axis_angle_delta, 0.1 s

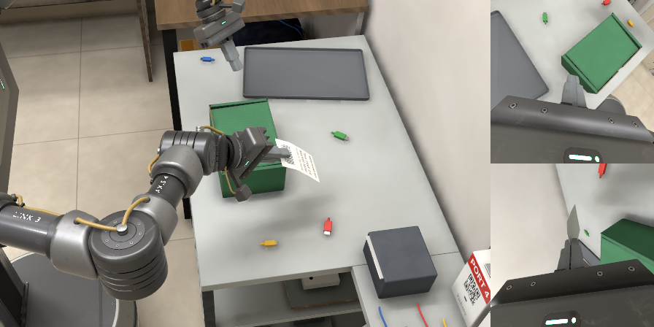R 694 -138 185, 83 26 -49, -50 0 -86, 0. L 643 163 171, 35 -47 -81, -80 -60 0, 0. Base. Camera 484 -898 1120, 11 62 -78, 99 -16 1

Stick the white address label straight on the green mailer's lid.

right position: -2.8 5.6 -0.1; rotation: 0.00 0.80 0.60 0.1; gripper: 0.0
left position: 0.0 0.0 0.0; rotation: 0.04 -0.79 0.61 0.1
base: 0.0 0.0 0.0
